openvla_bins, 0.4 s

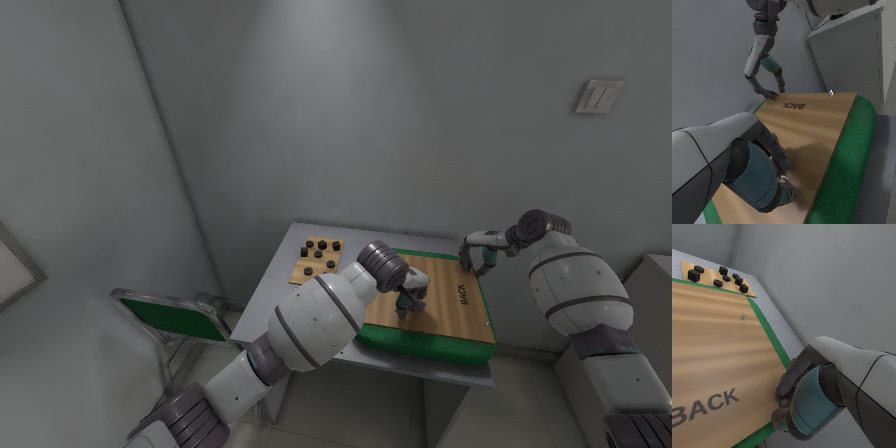R 433 139 891, 0 81 58, -48 -51 71, 21, tips 22 37 153, 30 77 155, 6 78 155. L 192 229 761, 0 81 58, -72 40 -57, 20, tips 21 -39 154, 30 -79 155, 6 -79 154. Base. Head 0 35. Camera 1462, 0 -81 -58

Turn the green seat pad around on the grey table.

127 128 128 128 128 128 16 128 132 128 128 122 128 128 123 128 128 128 128 128 129 128 8 128 122 128 128 133 128 128 134 128 128 128 128 128 128
